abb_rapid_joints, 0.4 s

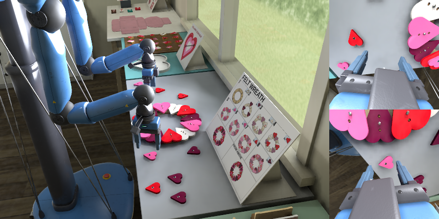R joints 9 -10 121 1 -111 -84, 359 -257 53, 0 1 -100, 97 -25 0, 68. L joints -7 -7 120 0 -113 -9, 379 180 66, 0 0 -100, -27 -96 0, 90. Torso joints 648. Base. Camera 392 -1194 795, 3 85 -53, 100 -7 -4
T_ROB_R: MoveAbsJ [9.0,-10.3,121.1,0.8,-110.8,-84.0], vmax, fine, tool0;
T_ROB_R: g_MoveTo 67.5;
T_ROB_L: MoveAbsJ [-6.6,-6.7,120.1,0.3,-113.4,-8.7], vmax, fine, tool0;
T_ROB_L: g_MoveTo 90.2;
Set_torso [647.6];
Set_base [0.0,0.0,0.0];

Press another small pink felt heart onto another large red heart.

T_ROB_R: MoveAbsJ [10.1,-10.4,119.6,0.1,-109.1,-85.6], vmax, fine, tool0;
T_ROB_L: MoveAbsJ [-6.7,-6.6,120.0,0.3,-113.4,-8.7], vmax, fine, tool0;
